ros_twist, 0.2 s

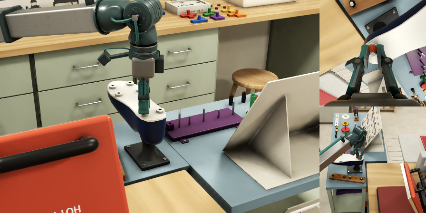R 650 -699 172, 1 0 -100, 48 88 1, 15. Base. Camera 215 -1620 667, 41 80 -44, 89 -46 1

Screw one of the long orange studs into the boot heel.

twist: {linear: {x: 0.000, y: 0.000, z: 0.000}, angular: {x: 0.00, y: 0.00, z: -0.03}}
gripper: {position: 0.000}
cmd_vel: {linear: {x: 0.000, y: 0.000}, angular: {z: 0.00}}
